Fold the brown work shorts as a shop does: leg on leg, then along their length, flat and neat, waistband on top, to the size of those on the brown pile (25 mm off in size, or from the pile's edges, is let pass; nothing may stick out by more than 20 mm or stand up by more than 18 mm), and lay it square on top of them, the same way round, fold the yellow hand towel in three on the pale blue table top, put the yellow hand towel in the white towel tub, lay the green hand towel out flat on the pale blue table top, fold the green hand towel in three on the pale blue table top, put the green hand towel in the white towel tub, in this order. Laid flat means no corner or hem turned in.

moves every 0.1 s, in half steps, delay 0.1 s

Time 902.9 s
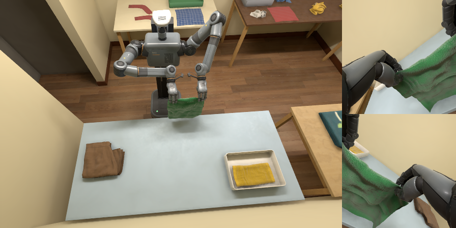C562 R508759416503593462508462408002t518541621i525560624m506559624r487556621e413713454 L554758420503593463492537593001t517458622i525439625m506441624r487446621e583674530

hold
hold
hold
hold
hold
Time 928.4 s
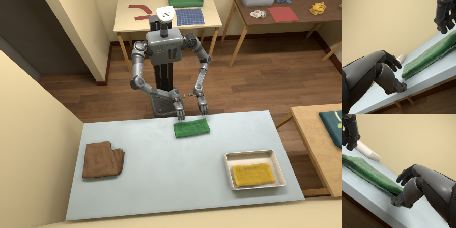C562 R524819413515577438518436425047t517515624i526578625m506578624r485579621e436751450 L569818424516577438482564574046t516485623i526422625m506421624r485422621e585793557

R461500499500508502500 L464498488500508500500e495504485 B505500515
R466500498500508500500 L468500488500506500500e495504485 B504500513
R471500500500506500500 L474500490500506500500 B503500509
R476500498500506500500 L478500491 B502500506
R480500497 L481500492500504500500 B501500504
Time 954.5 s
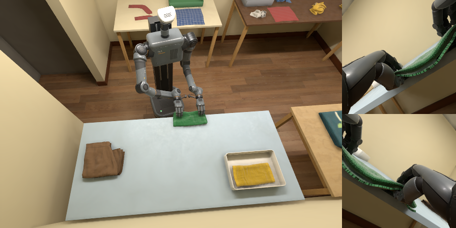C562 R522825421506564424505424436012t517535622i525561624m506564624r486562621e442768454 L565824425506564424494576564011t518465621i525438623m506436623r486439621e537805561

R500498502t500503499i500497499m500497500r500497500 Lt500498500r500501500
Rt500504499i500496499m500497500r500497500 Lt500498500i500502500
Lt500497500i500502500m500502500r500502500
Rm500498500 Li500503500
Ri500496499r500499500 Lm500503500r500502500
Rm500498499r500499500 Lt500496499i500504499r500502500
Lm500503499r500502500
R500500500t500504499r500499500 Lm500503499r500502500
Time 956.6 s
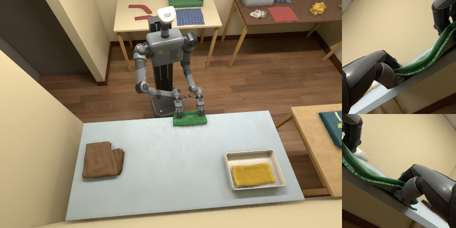C562 R522824421506565424506424435006t517537622i525559624m506560624r487555621e442768453 L565823424506564424494577564006t517463622i525440624m506440624r487445621e537806561

R500462490502500500500 L500464490504500499500e497500487
R502450484504502501500 L500452484504502499500i500505499r500501500e498500481
R501442478506500501500 L501444480e502502476
R498438473 L500440475504498501500e499502469
R497438467504496499500 L496438472504496501500e498502463
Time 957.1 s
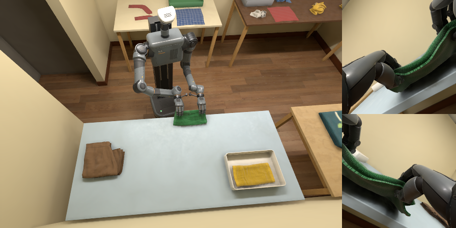C562 R522810416506567426506426433006t517537622i525559624m506560624r487555621e438759449 L565810420506567426494574567006t517463622i525441624m506441624r487445621e537806556

R494440462504496499500 L493438468504496499500e499500459
R491440459504496501500 L492440465504496499500e506498454
R491442459504494501500 L492440465504494501500e513498454
R491442457504494501500 L489442467504494501500e517498455
R490442457504492501500 L487442466504492499500e517496453
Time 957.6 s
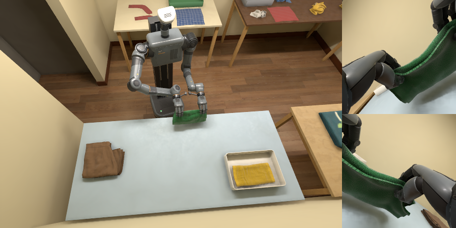C562 R520794404509571430510429430006t517537622i525559624m506560624r487555621e429746446 L563794411509570430491571570006t517463622i525441624m506441624r487445621e539806543

R489442458502492499500 L487442466502490499500e515492452
R487446458500492500500 L485442468500490500500e517490453
R487448458500490500500 L484446470500492500500e521490454
R488456464502492500500 L487452475500492500500e524490460
R490464471502494500500 L488460481500494500500e524490467
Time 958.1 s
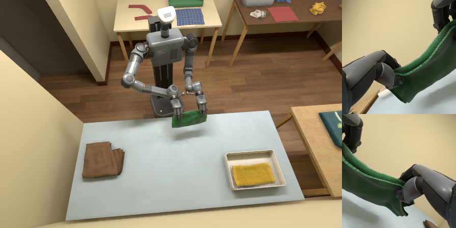C562 R517780393514572432515431430006t517537622i525559624m506560624r487555621e420735446 L560779403515572432485570570006t517463622i525441624m506441624r487445621e545803531

R494474480500494500500 L491474488500496500500t501493498e520492476
R494486488 L496484493500496500500e516494485
R497492495 L499492496
L500498500500500500500
hold
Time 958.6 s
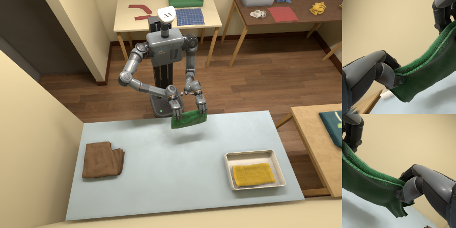C562 R516776390516572433517431430006t517537622i525559624m506560624r487555621e417733447 L558775400517572432483570570006t517463622i525441624m506441624r487445621e548802527

L500500500
hold
hold
R500500500
hold
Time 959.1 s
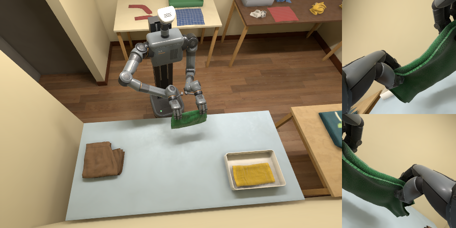C562 R516776390516572432517431430006t517537622i525559624m506560624r487555621e417733447 L558775400517572432483570570006t517463622i525441624m506441624r487445621e548802527

hold
hold
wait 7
Le516500500
Le555496500
L502498500e588486500
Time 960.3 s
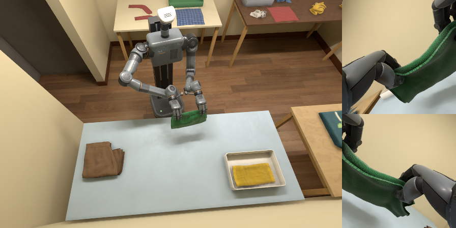C562 R516776390516572432517431430006t517537622i525559624m506560624r487555621e417733447 L558775400517572433483569570006t517463622i525441624m506441624r487445621e553802527

Le599476498
Le599468498
Le595460495
L500498500e590452492
L502498500e584444491
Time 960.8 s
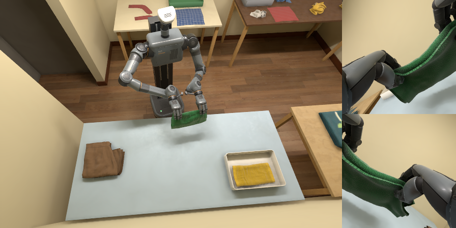C562 R516776390516572432517431430006t517537622i525559624m506560624r487555621e417733447 L558775400517572433483570570006t517463622i525441624m506441624r487445621e579792526

Le581438488
Le573432486
L502498500e565428484
Le557424483
Le549422483
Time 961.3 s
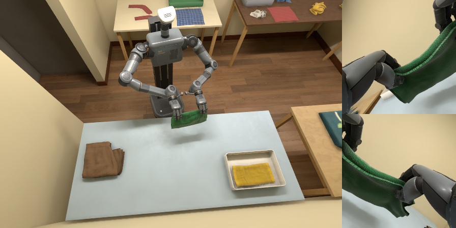C562 R516776390516572432517431430006t517537622i525559624m506560624r487555621e417733447 L558775400517572433483569570006t517463622i525441624m506441624r487445621e598774523

L500498500e541420481
L502498500500500500500e533426483
Le517456490
hold
hold
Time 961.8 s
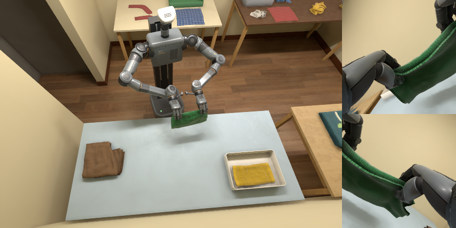C562 R516776390516572432517431430006t517537622i525559624m506560624r487555621e417733447 L558775400517572432483570570006t517463622i525441624m506441624r487445621e605759519

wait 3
B500500502
B501500508
B503500518
B506500529
R504500499 L504500501 B508500539
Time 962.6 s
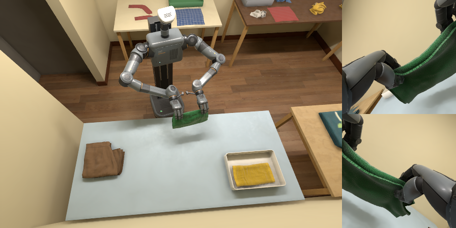C562 R521776390519572433519430431006t517537622i525559624m506560624r487555621e423733443 L563775402519572433481569569006t517463622i525441624m506441624r487445621e607759524

R506500499 B509500548
R504500501 L504500501 B510501556
B511501563
R501500502i500495499 L501500502 B513501568
L501500502 B514501573
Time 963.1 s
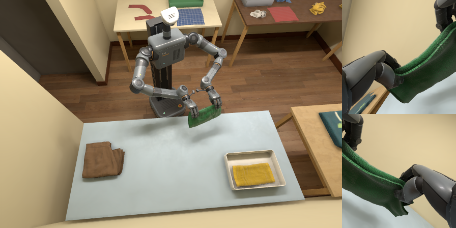C562 R556776396532572438533431436006t517537622i525559624m506560624r487555621e451733426 L595775416532572438467569564006t517463622i525441624m506441624r487445621e613759545

B514501577
Ri500495498 L502500500500498500500 B514501579
B515501580
B515501580
B515501578
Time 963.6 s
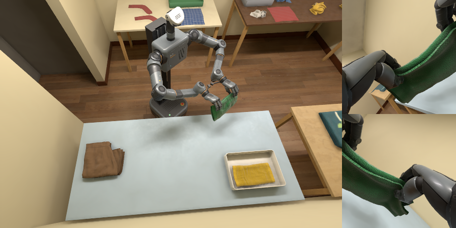C562 R603776416548572450550431448006t518537622i525559624m506559624r487555621e493733414 L634775447549572451450569551006t516463622i525441624m506441624r487445621e613759576

B514501575
B513501570
B512501564
B511501557
B509501549
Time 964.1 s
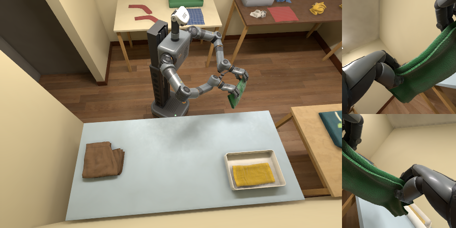C562 R638777446560572465562431464006t518537622i525559624m506559624r487555621e532733415 L660775484560572466438569536006t516463622i525441624m506441624r487445621e606759601

R499498498 B508501541
L497498497 B506501531
R497498497 B504501521
B502501511
L497498497 B502501503
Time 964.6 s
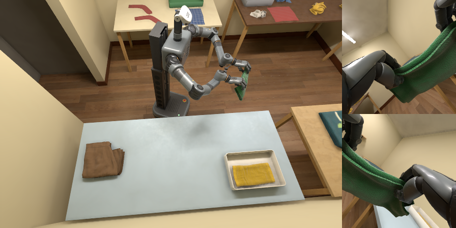C562 R651776462564572472566431472006t518537622i525559624m506559624r487555621e547733417 L668775503564572473434569528006t516463622i525441624m506441624r487445621e601760611

B507500500
R499500498 B515500499
B523500499
B530500499
B537500499
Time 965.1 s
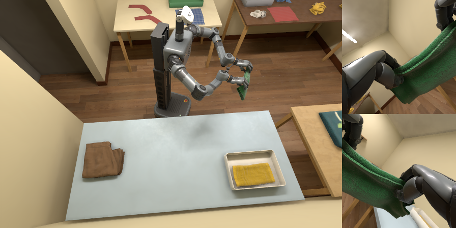C562 R658776460564572473566430472006t518537622i525559624m506559624r487555621e556733414 L675775501564572474434570528006t516463622i525441624m506441624r487445621e609760608

B544500499
B550500499
B555500499
B559500500
B563500500
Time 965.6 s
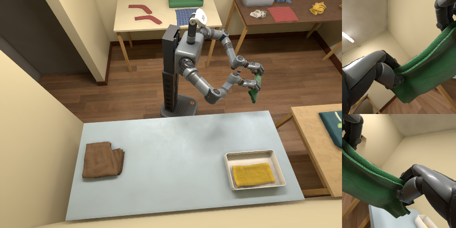C562 R683776451564572473566431472006t518537622i525559624m506559624r487555621e582733405 L700775492564572474434569528006t516463622i525441624m506441624r487445621e636760599

L502500500500502500500 B566500501
B567500501
B568500501
B568500501
L498500500 B568500502
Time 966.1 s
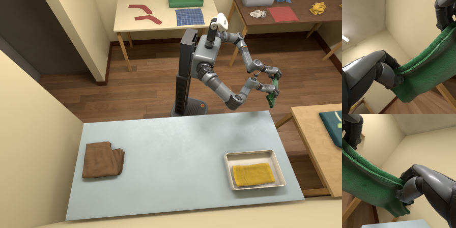C562 R718776439564572473566431472006t518537622i525559624m506559624r487555621e617733393 L735775480564572473434569528006t516463622i525441624m506441624r487445621e670759587

B565500502
B562500501
B558500501
B555500501
R498498501 B549500501
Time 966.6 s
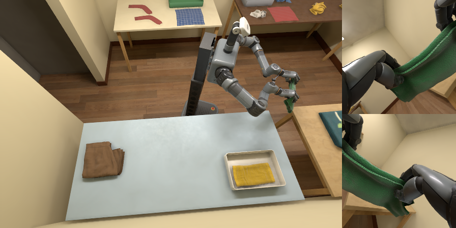C562 R751777429564572473567431473006t518537622i525559624m506559624r487555621e649733382 L767775469564572474434569528006t516463622i525441624m506441624r487445621e701760576

B543500501
B536500501
B530500501
B522500500
B514500500
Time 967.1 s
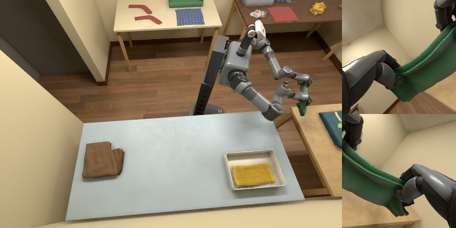C562 R771777422564572473567431473006t518537622i525559624m506559624r487555621e667733376 L787775463564572474433569528006t516463622i525441624m506441624r487445621e719760570

B506500500
B502500497
B501500490
B503500480
R501502496 B505500469
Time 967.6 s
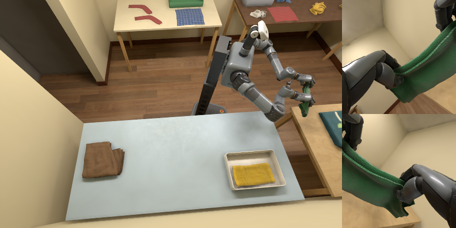C562 R771776419564572472566430472006t518537622i525559624m506559624r487555621e666733374 L789775459564572472434570529006t516463622i525441624m506441624r487445621e723760567

R501502494 L501502494 B507500460
B508500452
L499498498 B508500445
B509500438
R496498499 L498498500 B511500432
